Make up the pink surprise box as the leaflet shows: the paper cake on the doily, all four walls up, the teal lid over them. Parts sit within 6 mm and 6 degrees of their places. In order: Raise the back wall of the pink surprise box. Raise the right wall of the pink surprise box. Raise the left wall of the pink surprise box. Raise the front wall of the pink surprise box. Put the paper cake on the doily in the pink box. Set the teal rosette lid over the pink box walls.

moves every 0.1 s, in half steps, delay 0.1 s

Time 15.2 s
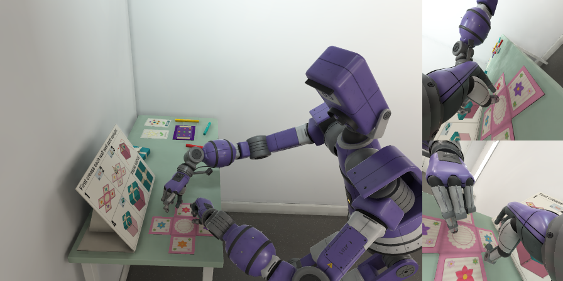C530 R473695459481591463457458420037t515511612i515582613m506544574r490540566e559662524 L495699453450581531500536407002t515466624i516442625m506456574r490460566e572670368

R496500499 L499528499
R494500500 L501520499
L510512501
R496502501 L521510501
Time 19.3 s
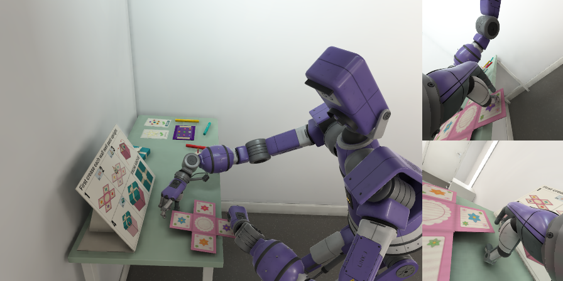C530 R471703460481591463457458420037t515511612i515582613m506544574r490540566e558664518 L531705454479586546500547412002t515466624i516442625m506456574r490460566e588674356

hold
hold
L500500500
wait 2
R500500492 L500496500
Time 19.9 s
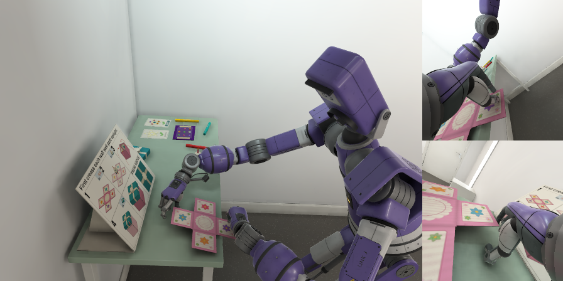C530 R471704460481591463457458420037t515511612i515582613m506544574r490540566e558664518 L531705454479586546500547412002t515466624i516442625m506456574r490460566e588675356

R503498483 L500494500
R503498475
R501500473
R498500476
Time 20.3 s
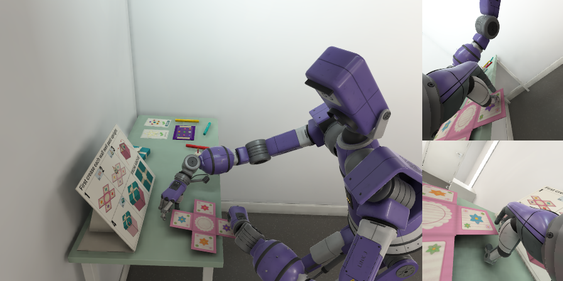C530 R471703456481591463457458420037t515511612i515582613m506544574r490540566e558664517 L531705454479586546500547412002t515466624i516442625m506456574r490460566e588674356

R500500483 L500498500
L497486500
L492474500
R500502500 L475466500496500496500
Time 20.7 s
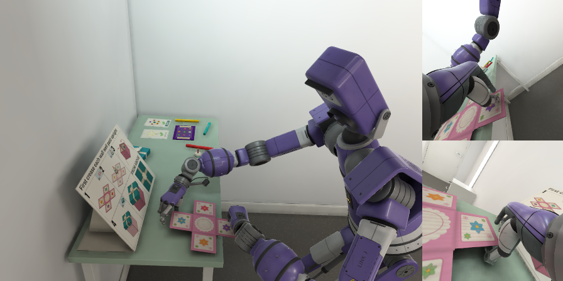C530 R471703452481591463457458420037t515511612i515582613m506544574r490540566e557664515 L531703454479586546500547412002t515466624i516442625m506456574r490460566e587674356

L458466500491502492500
L445476502489504492500
L439490502489504492500
L439506502489504492500
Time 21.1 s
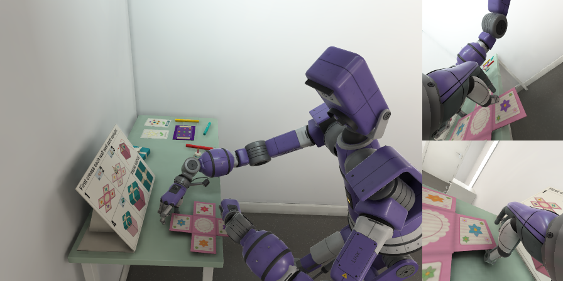C530 R471704452481591463457458420037t515511612i515582613m506544574r490540566e557664515 L523697454483589541501542409002t515466624i516442625m506456574r490460566e579670359

L446520501490504493500
L463528500494502494500
L483528500
L496524499e500500503
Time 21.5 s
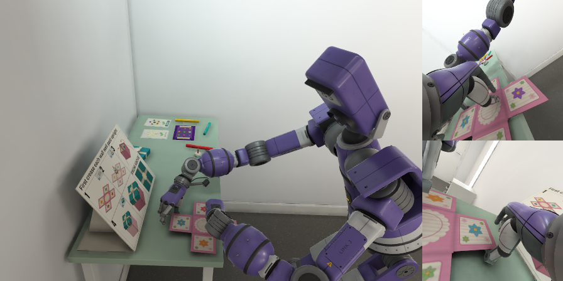C530 R471704452481591463457458420037t515511612i515582613m506544574r490540566e557664515 L512701454490593536500536407002t515466624i516442625m506456574r490460566e570669367

R500496500500498500500 L500518500
R504488499500490500500 L500514500
R508480497500482500500
R514468497500478500500 Lt499504501
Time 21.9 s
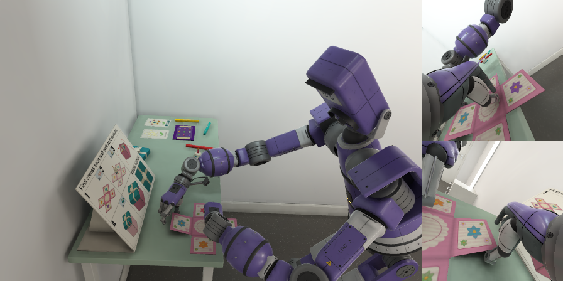C530 R472703452482591462460458419037t515511612i515582613m506544574r490540566e557663514 L512703453490593536501536407000t516463624i516442625m506456574r490460566e570669368

R523464497500476500500e489480511
R530462498499474501500 L501512501499500501500t499505501
R537466500500474500500 L501512501499498504500t499506502
R541470498500476500500 L503510503500496511500t499507502
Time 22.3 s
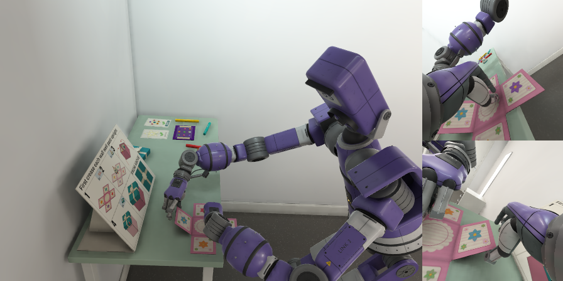C530 R477696451488591459475458413037t515511612i515582613m506544574r490540566e555660516 L512703453489593535500536407000t516462623i516442625m506456574r490460566e570669368

R545478499500478500500 L509512503500492520500
R549484498499480501500 L509512503500490525500t498508502
R549490498499484501500 L509512503500490528500
R547500498 L507512501500490528500t499509502
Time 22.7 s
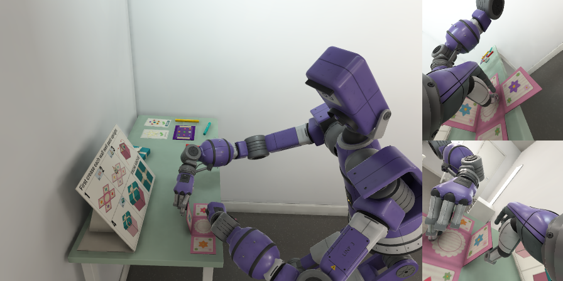C530 R487690451493590458491457410037t515511612i515582613m506544574r490540566e556661521 L512703454475591534501535407000t515463623i516442625m506456574r490460566e574670364

R542506500 L507512501500490525500
R542512500499500501500 L507512501500490525500t500510502
R540518500 L504512501500492523500t500510503
R537526500t501501500 L503510500t501510503
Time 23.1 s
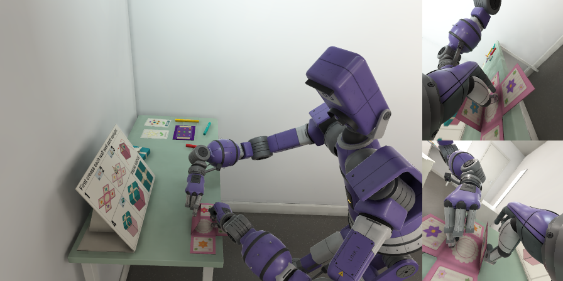C530 R497691451494590457494457410037t515511612i515582613m506544574r490540566e562665527 L513703454456584532500536407000t513464623i516442625m506456574r490460566e580673361

R531528500e524514521 L501510499500498503500t502510503
R521524501 L499510499500498500500t502510502
R516520501 Lt503511502
R508518500
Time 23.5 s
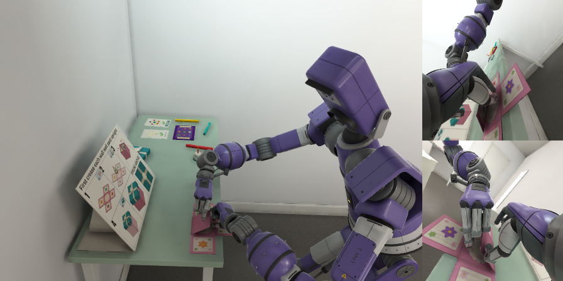C530 R504696451494590457494457410036t515512612i515582613m506544574r490540566e567669531 L513703454450581531501536407000t513464624i516442625m506456574r490460566e583674360

R504512499
Rt500499500 Lt504511502
R500502500 Lt504512502
hold
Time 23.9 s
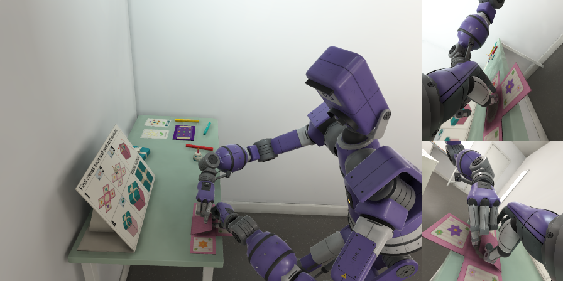C530 R505698451494590457494457410036t515512612i515582613m506544574r490540566e569670531 L513703454450581531501536407001t513464624i516442625m506456574r490460566e583674361

hold
L500510497t504512503
Rt500499501 Lt505512503
hold
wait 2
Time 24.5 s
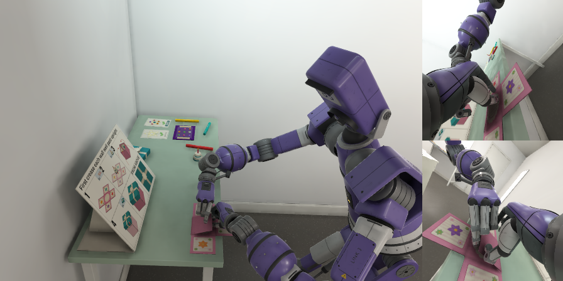C530 R505698451494590457494457410037t515511613i515582613m506544574r490540566e569670531 L513703454450581531501536407001t514465624i516442625m506456574r490460566e583674361

R497502500 Lt505513502
hold
Rt500500499
hold
hold
